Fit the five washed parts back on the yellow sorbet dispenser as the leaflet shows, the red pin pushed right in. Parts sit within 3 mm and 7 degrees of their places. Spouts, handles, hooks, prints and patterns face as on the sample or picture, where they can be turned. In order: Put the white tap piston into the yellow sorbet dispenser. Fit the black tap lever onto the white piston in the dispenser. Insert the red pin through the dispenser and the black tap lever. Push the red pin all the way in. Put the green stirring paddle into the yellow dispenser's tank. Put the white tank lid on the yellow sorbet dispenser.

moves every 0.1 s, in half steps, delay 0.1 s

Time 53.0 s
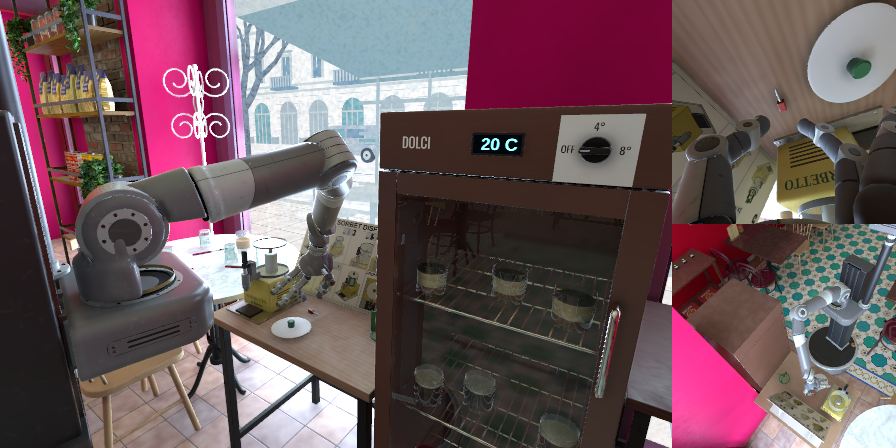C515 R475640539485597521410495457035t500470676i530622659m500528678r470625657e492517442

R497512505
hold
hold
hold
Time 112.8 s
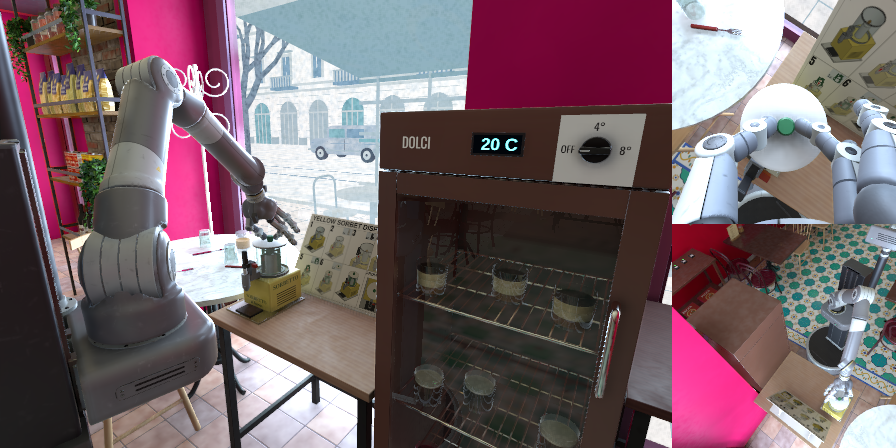C515 R437592562510587549599496487022t500479675i530595677m500524678r470594676e402479450

R496444487t500486500i500515492m500512500r500514493
R498422483t500484500i500522487r500517491
R497412481i500521486r500517490
R498418483t500493500i500514490r500516489
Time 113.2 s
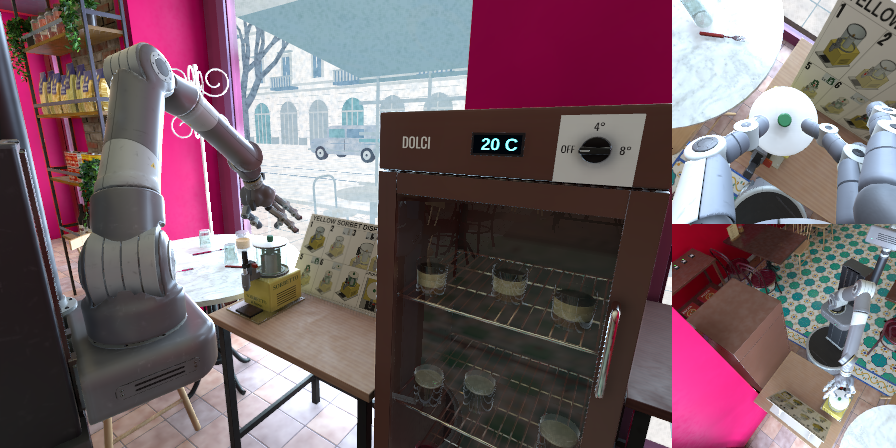C515 R437579559510586549599496487045t500466675i530611668m500534678r470608670e401474444

R498438489i500510492r500513490
R499462493r500510492
R500484497
Ri500503497
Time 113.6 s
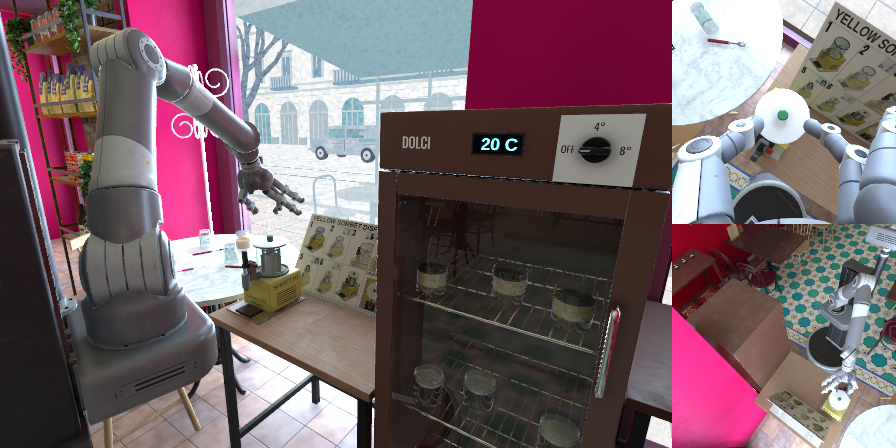C515 R436567557510586549599496487051t500462675i530622660m500536678r470623658e400470437

hold
Ri500504496
Ri500504496
hold
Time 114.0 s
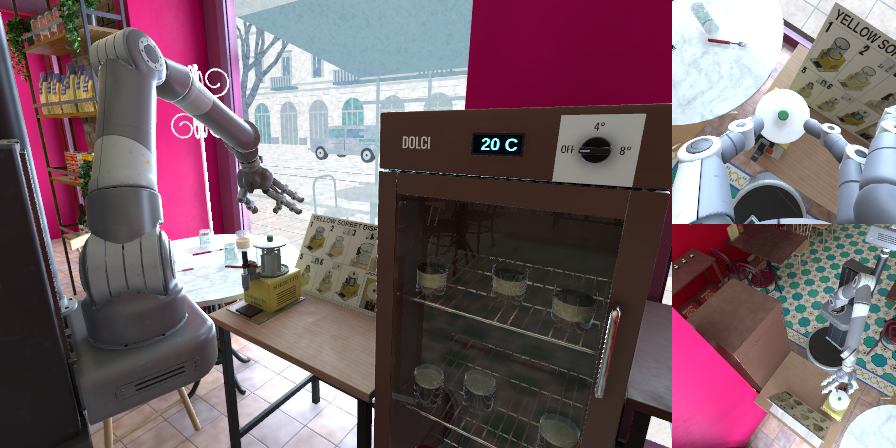C515 R436567557510587549599496487051t500462675i530622660m500536678r470624657e400469436

hold
hold
hold
hold
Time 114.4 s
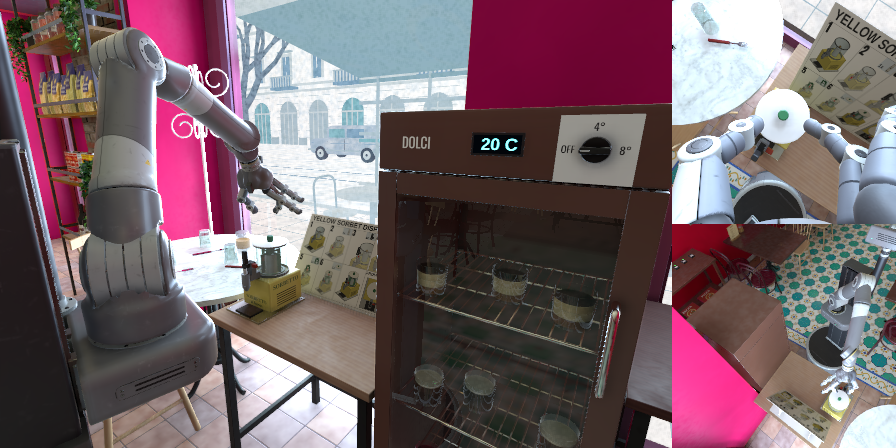C515 R436567557510587549599496487051t500462675i530622660m500536678r470624657e400469436

done
